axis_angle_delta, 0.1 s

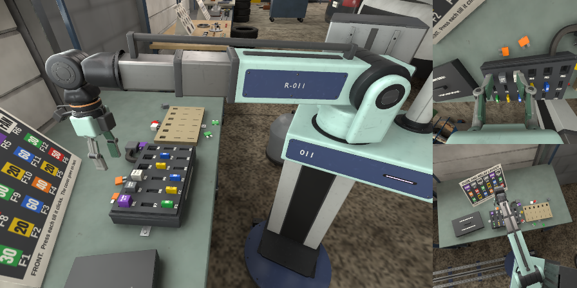R 386 -530 151, 7 11 -99, -97 -24 -9, 46. Base. Camera 646 -88 537, -71 -35 -62, -44 90 0

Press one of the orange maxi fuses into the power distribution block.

position: 1.9 -0.5 0.3; rotation: -0.54 0.29 0.79 11.6
base: 0.0 0.0 0.0
